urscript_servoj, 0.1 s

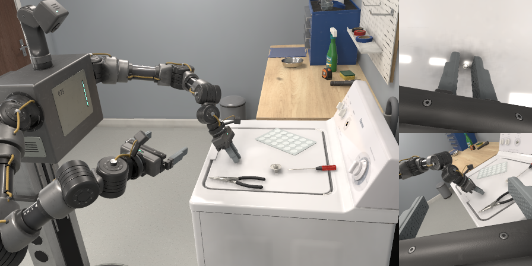R joints 37 56 -15 113 -46 26 -96, 528 -237 305, 32 94 -7, 92 -33 -21, 110. L joints 74 30 -83 88 -66 -36 -49, 655 194 16, 50 -5 -87, -11 -99 0, 18. Torso joints 799. Camera 855 -1113 775, -23 87 -43, 97 21 -9
servoj([0.6489, 0.9848, -0.2675, 1.9674, -0.8073, 0.4573, -1.6753]) # right
rq_move(0) # right
servoj([1.2962, 0.5160, -1.4552, 1.5408, -1.1483, -0.6216, -0.8472]) # left
rq_move(214) # left
set_torso([0.799])

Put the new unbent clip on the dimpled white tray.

servoj([1.2928, 0.5134, -1.4568, 1.5374, -1.1434, -0.6237, -0.8500]) # left
